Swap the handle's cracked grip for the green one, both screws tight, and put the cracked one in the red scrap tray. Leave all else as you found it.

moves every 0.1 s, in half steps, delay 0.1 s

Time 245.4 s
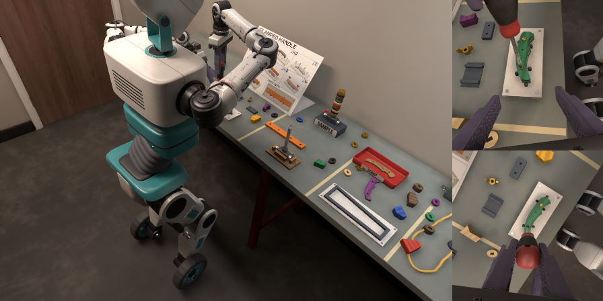C543 R502671562500600500437500422033e539615498 L488703571545582464437500422090e383646594

R501508502500610500500
R501508502500612500500
R501508502500612500500
R503508500500612500500
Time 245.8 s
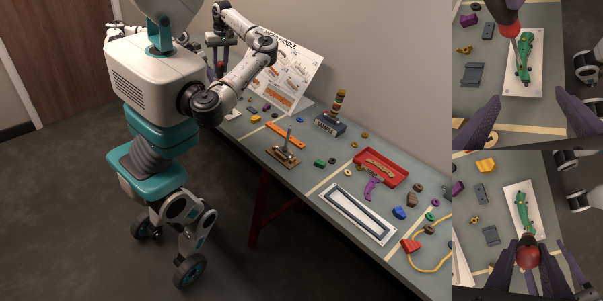C543 R502671562500600500400500493033e539613498 L488703571545582464437500422090e383646594

R503508500500612500500
R503508500500612500500
R503508500500610500500
R503508500500596500500
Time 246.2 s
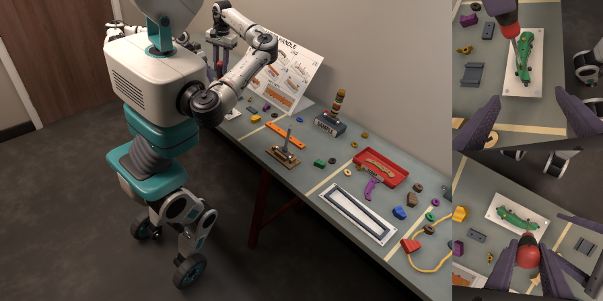C543 R503671562500600500425500567033e539610497 L488703571545582464437500422090e383646594

R502508499500576500500
R500508500500546500500
R501508502500522500500
hold
